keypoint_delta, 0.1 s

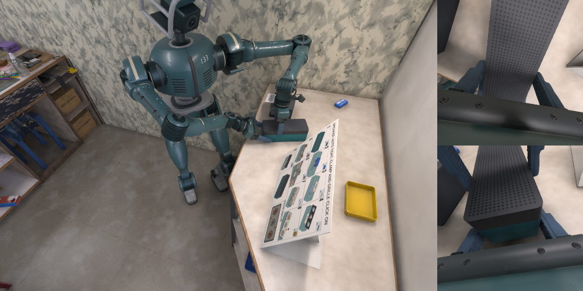R 189 812 800, 89 46 -1, -1 0 -100, 80. L 232 758 799, -1 100 0, -1 0 -100, 80. Base. Camera 830, -4 74 67, 100 6 0

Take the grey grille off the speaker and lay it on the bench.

R500504501499500491500500511 L500497500500500508500500492 B500500500
